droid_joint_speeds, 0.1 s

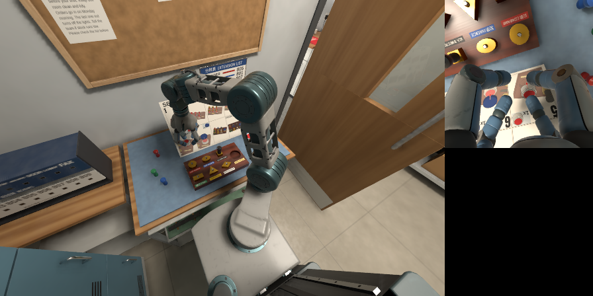R joints 48 -77 15 96 -2 69 3, 501 70 155, -1 1 -100, 88 48 0, 39, tips 0 -29 157, 29 0 157, 0 29 157, -28 0 157. Torso joints 528. Base. Head -26 52. Camera 7 130 693, 55 -27 -79, -44 -90 0

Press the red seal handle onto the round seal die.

[-0.35, 0.07, 0.53, -0.70, 0.10, 0.17, 0.87, 0.75, 0.000, 0.000, 0.000, 0.000, 0.000, 0.000, 0.000, 0.000, 0.000, 0.000, 0.000, 0.000, 0.006, 0.000, 0.000, 0.00, 0.00, 0.00]
